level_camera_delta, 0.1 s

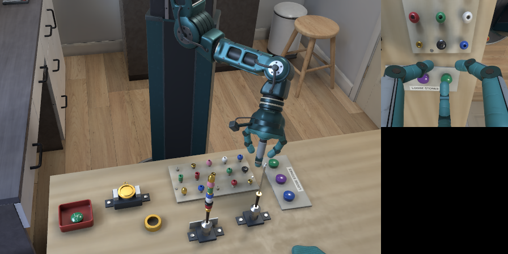R 219 772 773, 0 100 0, 29 0 96, 43, tips 0 -30 152, 26 15 152, -26 15 152. Base. Camera 835, 2 66 75, 100 -3 0

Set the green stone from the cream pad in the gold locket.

R533511512499493499500t500501500i500500500m500500500 B500500500
